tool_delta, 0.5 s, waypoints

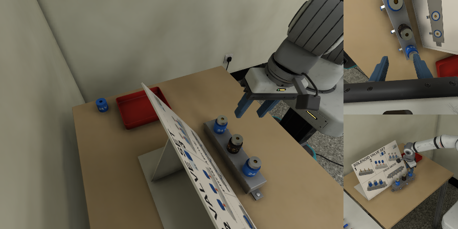R 194 359 313, -14 99 8, -98 -13 -14, 50. Base. Camera 514, 1 76 65, 100 -1 0

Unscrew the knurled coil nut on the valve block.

R530504505517505579500
